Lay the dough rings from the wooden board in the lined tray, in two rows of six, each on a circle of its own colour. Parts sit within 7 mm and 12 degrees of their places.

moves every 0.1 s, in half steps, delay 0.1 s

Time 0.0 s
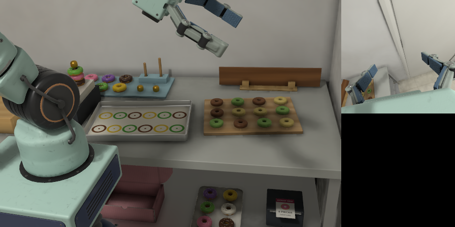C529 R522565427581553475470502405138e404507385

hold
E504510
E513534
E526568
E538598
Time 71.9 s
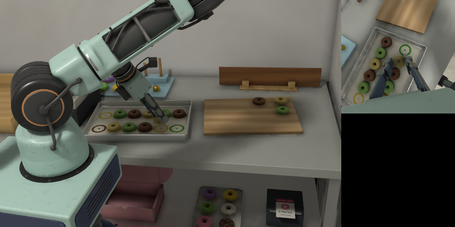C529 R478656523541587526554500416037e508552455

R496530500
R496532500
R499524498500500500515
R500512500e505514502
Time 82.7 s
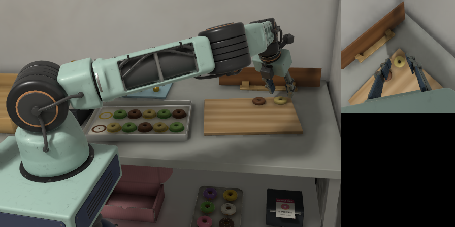C529 R576655548531585542580500441052e520577440

hold
R500500500
R500502500
R498512501
R496524502
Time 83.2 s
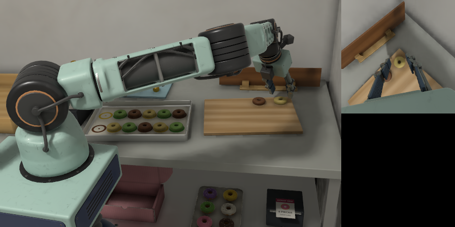C529 R576655549531585543580500440052e520577440

R499526503
R500522500
hold
hold
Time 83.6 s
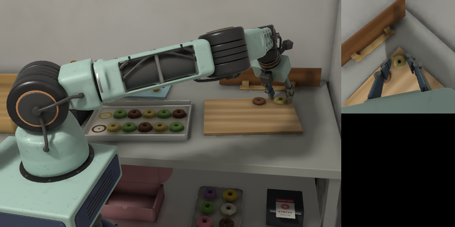C529 R576660549531585542580500440052e520579441

R500500500
R500500500500500500485
hold
hold
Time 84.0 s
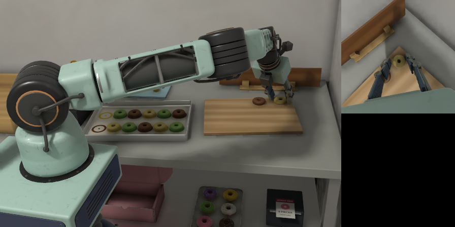C529 R576660549531585543580500440042e520579441

hold
hold
hold
hold
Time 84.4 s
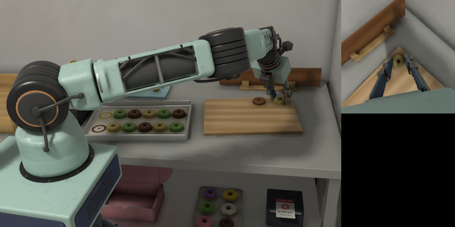C529 R576660549531585543580500440038e520579441

hold
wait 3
Re494472510
R500502500e488450520
Re485448528
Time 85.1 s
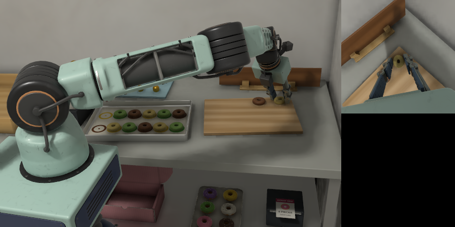C529 R576660549531585543580500440038e519574443

Re484454531
Re483460529
Re483464527
Re482468530
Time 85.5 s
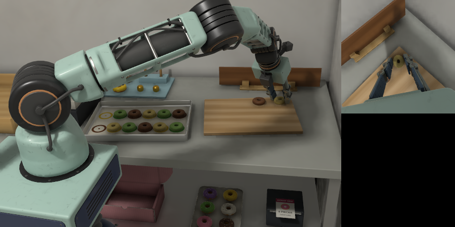C529 R576660549531585543580500441038e515565449

R500492500e482470523
R500478500
R491462500501500497500
R469446501501498497500
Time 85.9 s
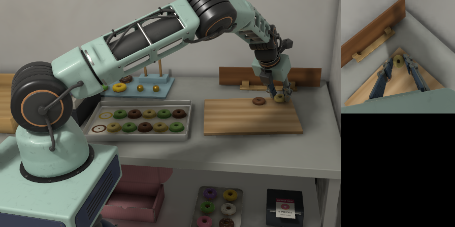C529 R575656549532584543580500441038e512558451

R440444502504494495500
R414458504511490492500
R403478503513486491500
R404494502512482494500
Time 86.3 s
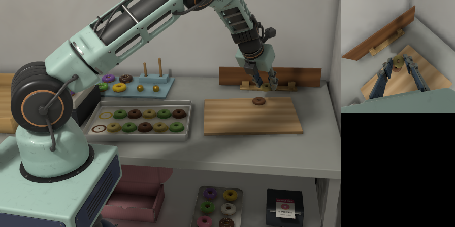C529 R558647549533579551584499446038e503539451

R411502501511480494500
R404502502513478495500
R395496505513474495500
R394496501509470495500
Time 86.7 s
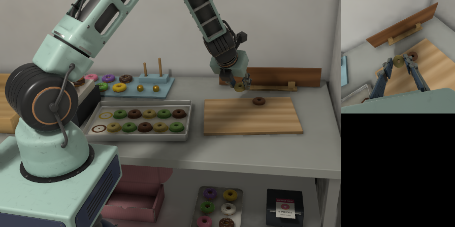C529 R537646550527572564592500461038e484527465

R394500499505466497500
R391502503502464499500
R392502504498462501500
R398500503496460502500e502488483
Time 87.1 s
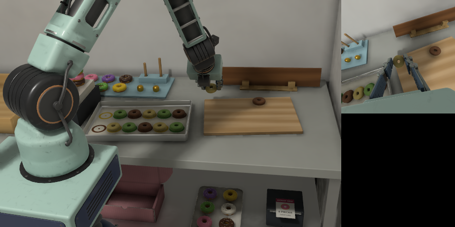C529 R514646550510570571599499487038e478522465

R405502500492462502500e503490485
R411502501489462501500
R413502502488462499500
R417502500488464499500
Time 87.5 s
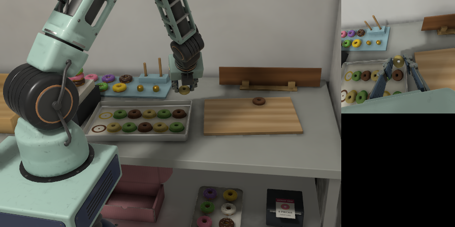C529 R494646550491575566599499515038e477520463

R420502499488464499500
R423500499490462498500
R424500501489462497500
R426500500489464497500
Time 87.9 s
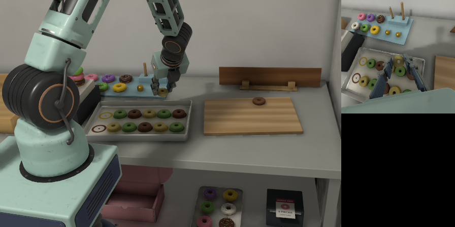C529 R477647550476580555591500541038e471519467

R428502501491464496500
R429502498493462495500
R430502500493462495500
R432502499494462497500
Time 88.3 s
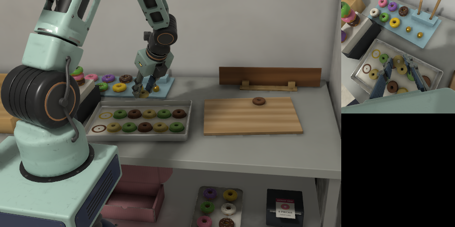C529 R461647550465584541576500565038e464519472

R432504499494464497500
R435506500495464496500
R435508500498462496500
R437514501499462498500
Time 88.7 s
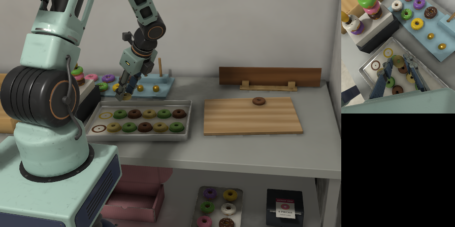C529 R447648550458587528555500583038e458520477

R442520501499464498500
R447524498499468498500
R454526499499474498500
R466524500500484500500
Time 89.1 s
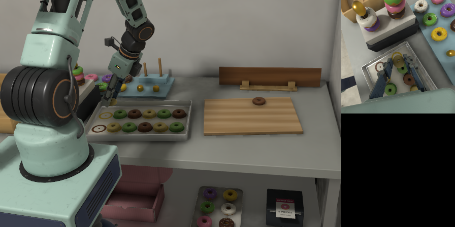C529 R435653550455588516534500594038e455525483

R478522500
R488514499
hold
R500502500
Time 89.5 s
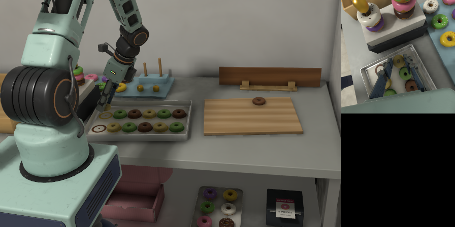C529 R432656549454587515532500595038e454527485

hold
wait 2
R499514503
R497528504
R497530504
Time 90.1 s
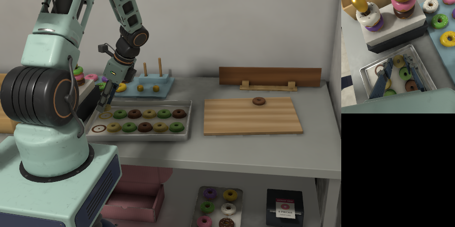C529 R432658550454587515532500595038e455529487

R498522501500500500514
R500512500
hold
hold
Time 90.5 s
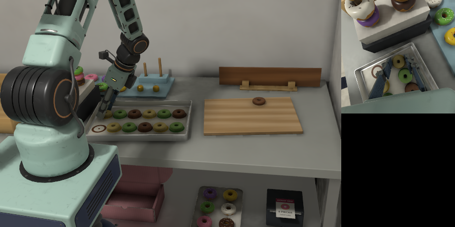C529 R432662550454587515532500595052e456531488

hold
hold
R500488500
R503472501
R516454501500504500500
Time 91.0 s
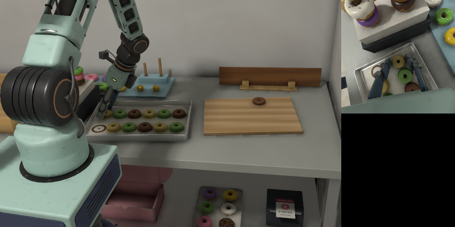C529 R432661550454587515532500595052e455529487

R534444500500510500500
R564452498500518500500
R589466499500526500500
R604484500501530502500
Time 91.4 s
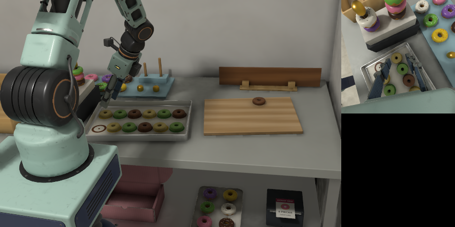C529 R442650550456588520541500591052e457523480

R609492502501532502500
R610500499500532500500
R607500498500532500500
R607500498500532500500
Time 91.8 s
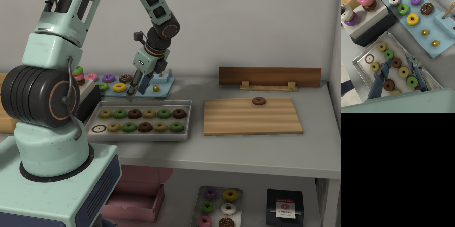C529 R465649550461587530561500579052e465524477

R608500500502532499500
R606502501502534499500
R606500501500532500500
R608500500500532500500
